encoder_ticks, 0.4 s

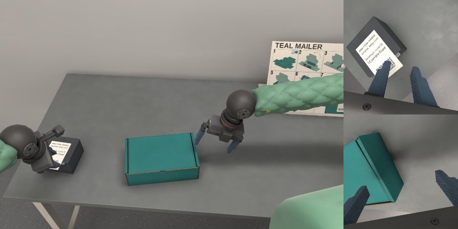R joints 88 44 -104 120 -100 59 -86, 645 -64 117, 6 30 -95, -28 -91 -31, 110. L joints 96 81 -110 120 75 -56 -35, 676 462 154, 36 -13 -92, -92 -23 -33, 34. Torso joints 691. Base. Camera 69 196 933, 67 -13 -73, -21 -98 -1
3046,2553,865,3418,915,2721,1070,110,3142,2965,802,3412,2901,1406,1650,34,691,0,0,2048

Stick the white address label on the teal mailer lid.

3034,2575,854,3406,941,2684,905,110,3134,3015,806,3413,2876,1478,1431,32,692,0,0,2048
